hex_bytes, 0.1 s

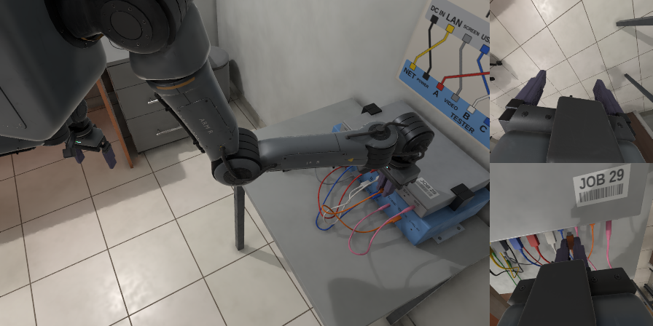R 363 699 499, 10 99 5, 43 0 -90, 12. L -445 784 660, 0 100 0, 98 0 -19, 94. Base. Camera 1604, 1 77 64, 100 -1 0

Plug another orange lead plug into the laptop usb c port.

800800800800800800FFF800800800800800800000800800800
